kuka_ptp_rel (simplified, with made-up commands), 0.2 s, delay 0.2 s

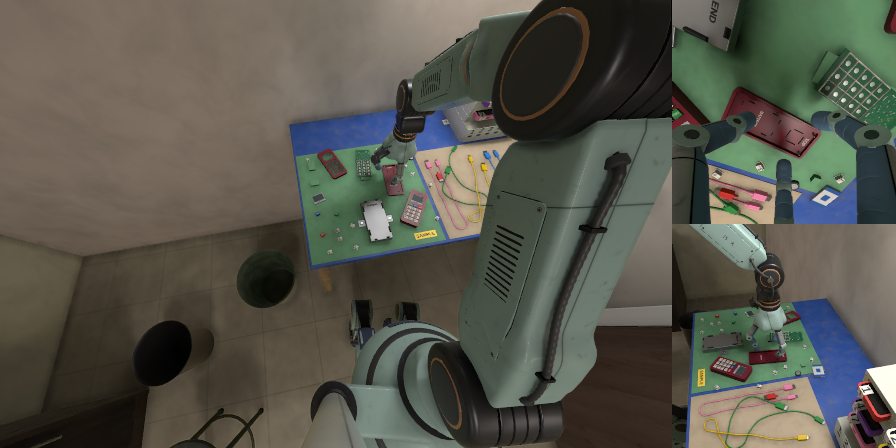R joints -7 28 98 -2 44 -1, 487 60 39, 0 0 -100, 99 15 0, 64, tips 0 -40 146, 35 20 146, -35 20 146. Torso joints 217. Base. Camera 35 213 619, 41 2 -91, 5 -100 0

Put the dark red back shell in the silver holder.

PTP_REL {A1 0.72, A2 -1.80, A3 4.25, A4 0.10, A5 -2.44, A6 -0.74}
GRIP(64.6)
